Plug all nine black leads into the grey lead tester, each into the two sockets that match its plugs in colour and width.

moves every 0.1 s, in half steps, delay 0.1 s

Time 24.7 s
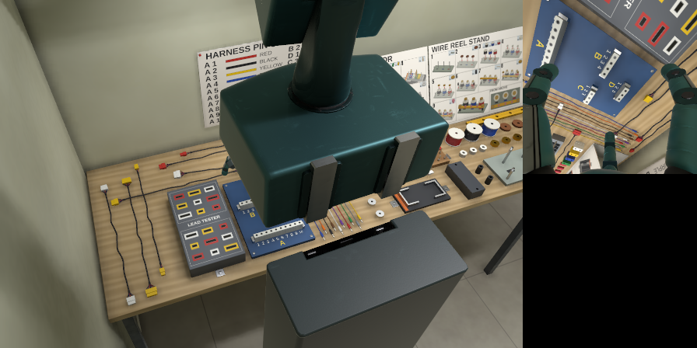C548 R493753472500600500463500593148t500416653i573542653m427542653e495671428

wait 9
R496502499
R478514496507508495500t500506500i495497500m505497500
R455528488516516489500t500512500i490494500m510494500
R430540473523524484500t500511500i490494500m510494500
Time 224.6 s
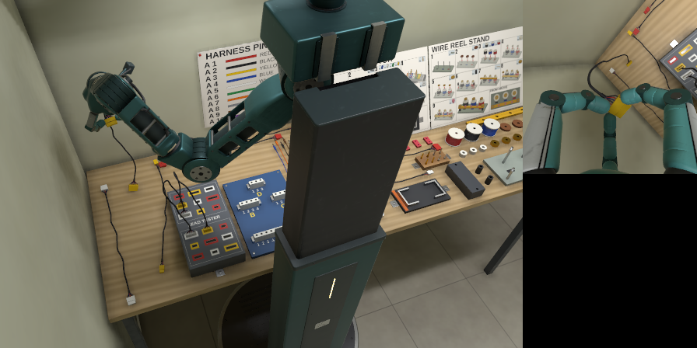C548 R400699473478591535548541422023t500490629i521512638m478512638e461706441

R502516488498502498500
R504524476496504497500
R506540456494506497500
R507556440493510495500
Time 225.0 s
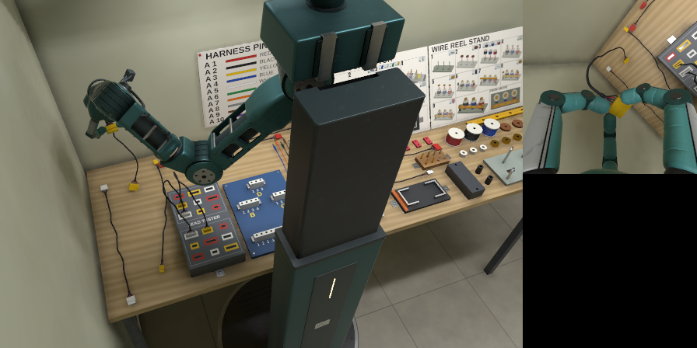C548 R401703469480592533547539421023t500490629i521512638m478512638e463707440

R508562434493510495500
R510564437492508497500
R511566439492508497500
R513568439494508497500
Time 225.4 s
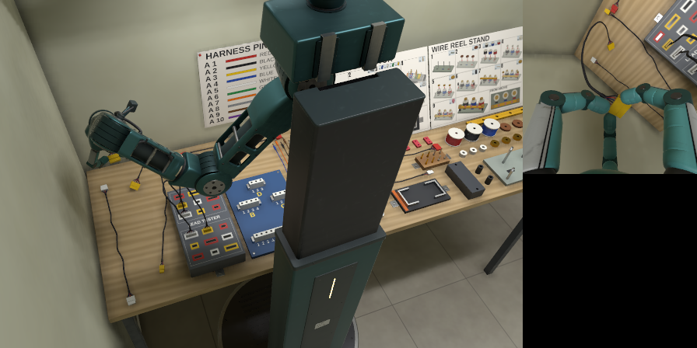C548 R403717455485594530542533416023t500490629i521512638m478512638e468710435

R511566439494508497500
R511566439494508497500
R512566437494506499500
R513568439494506499500
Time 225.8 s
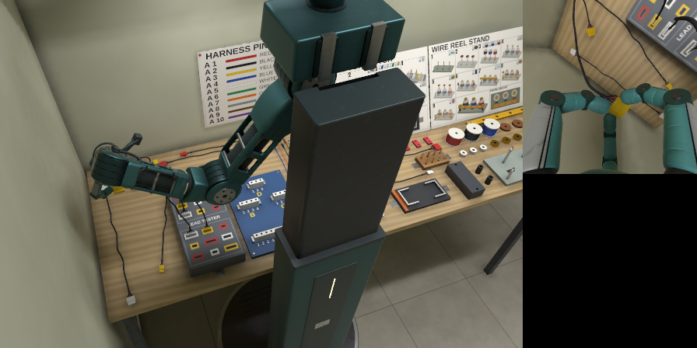C548 R405732441489596527538529412023t500490629i521512638m478512638e473713430

R515568442494504499500
R515568442494504499500
R517568442494504497500
R516568444494502497500
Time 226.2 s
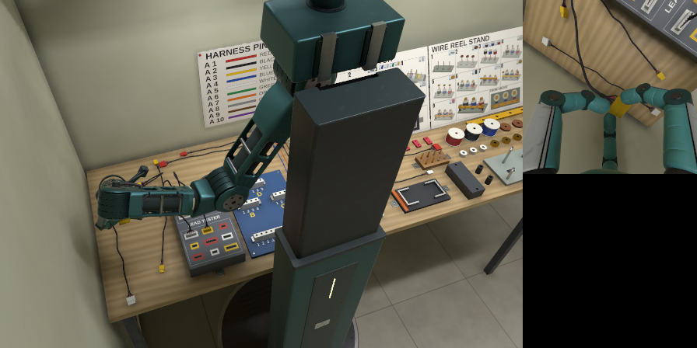C548 R408747428491597524535526410023t500490629i521512638m478512638e477714426

R516570444496502499500
R519570442496502499500
R518570444
R516572448496502499500
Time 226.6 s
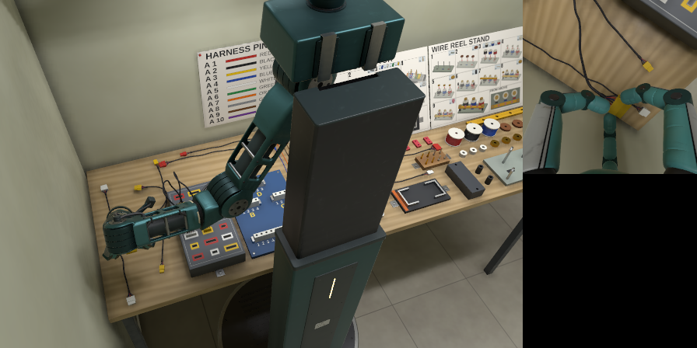C548 R412763416492597522534523409023t500490629i521512638m478512638e479714422

R517576454
R516574458
R514562466
R510542477
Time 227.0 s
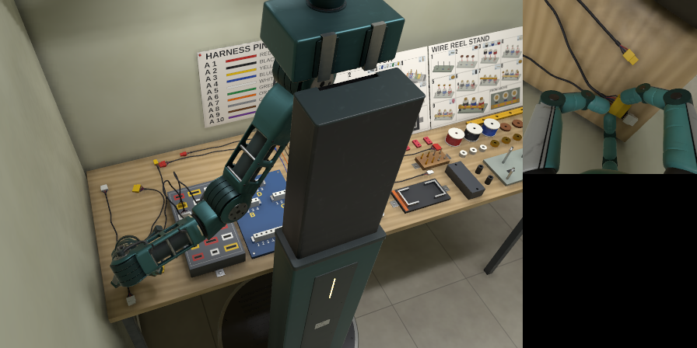C548 R416779406493598521533522408023t500490629i521512638m478512638e478712416

R506524489
hold
hold
hold
R500510500
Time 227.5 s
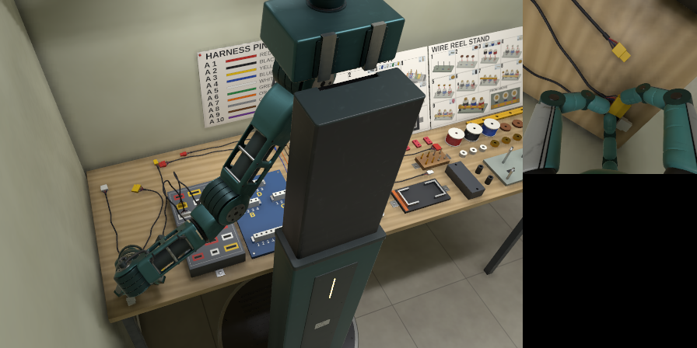C548 R417783404493598520533522408023t500490629i521512638m478512638e477710413

R500520500
R500516500
R500510500
hold
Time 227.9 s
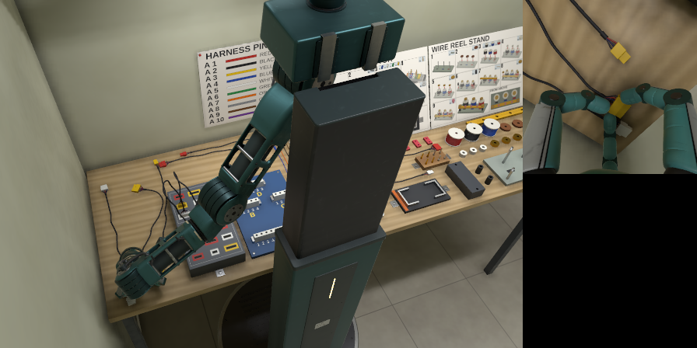C548 R417786404493598520533522408023t500490629i521512638m478513638e475708412

hold
R500500500
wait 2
Rt500495502i484491488m516491488
Rt500487505i495497495m505497495
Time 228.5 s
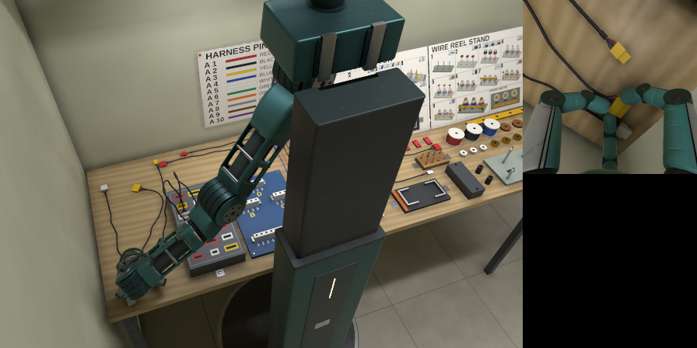C548 R417787404493598520533521408023t500490629i521512638m478513638e475708412

Rt500482506i503502498m497502498
Rt500486505i505503499m496503499
Rt500492502i505503500m495503500
Ri503502500m497502500
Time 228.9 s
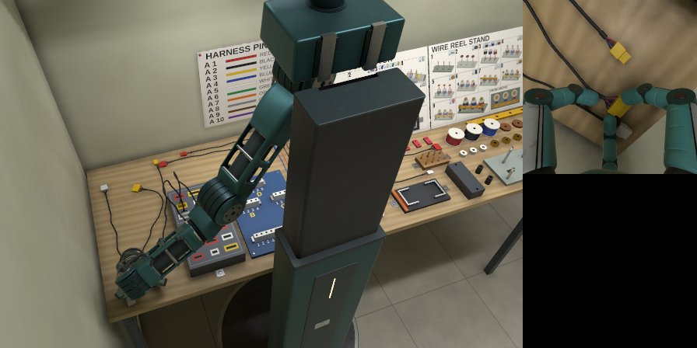C548 R417787404493598520533521408038t500473636i523514636m476514636e475708412

Ri501500500m499500500
hold
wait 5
R500488500
R500474500
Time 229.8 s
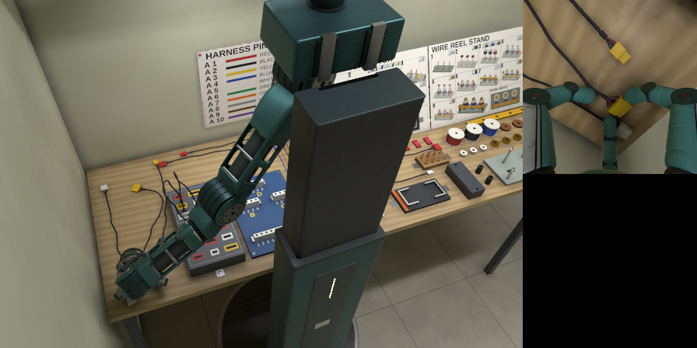C548 R417787404493598520533521408044t500470636i526515636m474515636e475708412

R500452500
R500438500
R502458500
R502486500
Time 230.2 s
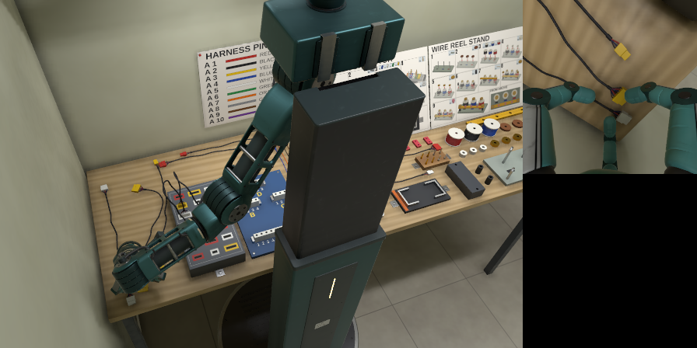C548 R416778404492598520533521408044t500470636i526515636m474515636e478711415

hold
hold
hold
hold
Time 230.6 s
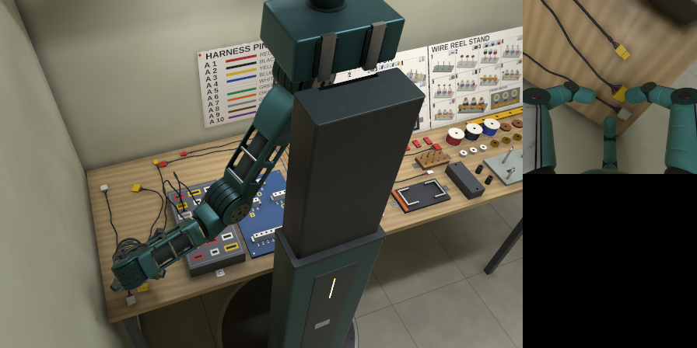C548 R417776404493598520533521408044t500470636i526515636m474515636e479712415

R500494500
R500482500e500484500
R500468500e500466500
R500462500e500458500
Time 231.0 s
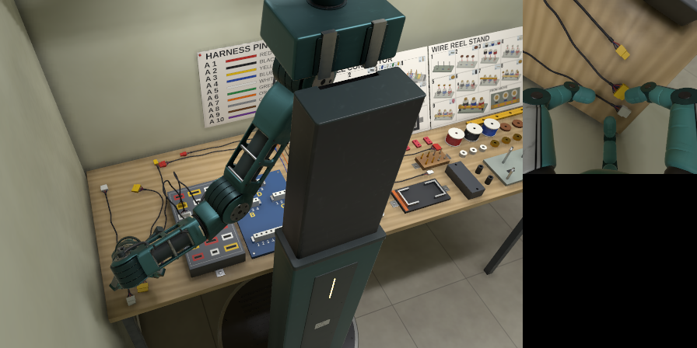C548 R417773404493598520533521408044t500470636i526515636m474515636e479711415

R500468500e500466500
R500484500e500482500
Re500496500
hold
